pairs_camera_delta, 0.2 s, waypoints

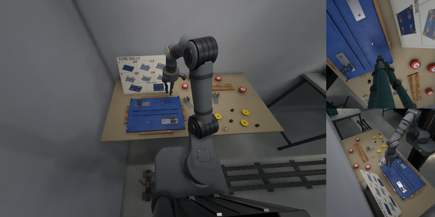R 47 -122 807, 0 56 83, -41 -76 51, 23. Base. Camera 734, 0 -56 -83

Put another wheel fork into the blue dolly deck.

position x=+53 y=-8 z=+4 rotation rx=+0.0 ry=+4.8 rz=+7.0 | base forward=+0 left=+0 turn_left=+0.0
